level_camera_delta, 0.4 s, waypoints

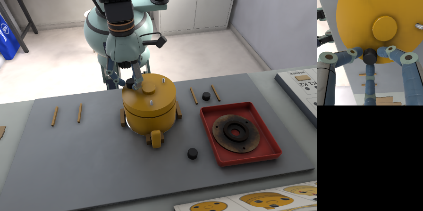R -88 372 431, 0 100 -1, -42 -1 -91, 30, tips 0 -23 146, 20 12 147, -20 12 147. Base. Camera 518, -2 74 67, 100 2 0

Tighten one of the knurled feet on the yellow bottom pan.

R500500499500399501500t500501500i500500500m500500500 B500500500
